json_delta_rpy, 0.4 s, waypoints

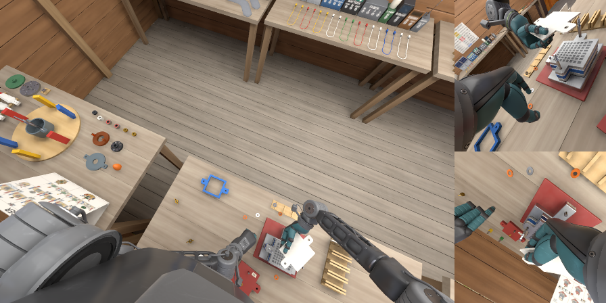R 170 -273 186, -100 5 4, -3 7 -100, 1, tips 14 38 124, 21 53 126, 4 55 124, -13 53 121. L 128 -113 134, 1 0 -100, -88 48 0, 29, tips 15 -16 124, 15 -77 125, 6 -44 74, -10 -41 66. Base. Camera 208 24 995, 30 15 -94, 44 -90 0

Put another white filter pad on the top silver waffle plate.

{"right": {"position": {"x": 1.1, "y": -2.9, "z": -1.7}, "rotation": {"roll": 0.3, "pitch": 2.0, "yaw": -18.1}, "grip": 0.00, "thumb": {"thumb_x": 2.7, "thumb_y": 9.2, "thumb_z": -3.0}, "index": {"index_x": -0.7, "index_y": -7.1, "index_z": -2.5}, "middle": {"middle_x": 0.0, "middle_y": 0.1, "middle_z": 0.0}, "ring": {"ring_x": 0.2, "ring_y": -1.2, "ring_z": -0.4}}, "left": {"position": {"x": 0.3, "y": 0.1, "z": -0.2}, "thumb": {"thumb_x": -0.3, "thumb_y": 0.5, "thumb_z": 0.0}, "index": {"index_x": 0.0, "index_y": 0.2, "index_z": 0.0}, "middle": {"middle_x": 0.0, "middle_y": 0.5, "middle_z": -0.2}, "ring": {"ring_x": 0.0, "ring_y": 0.0, "ring_z": 0.1}}}
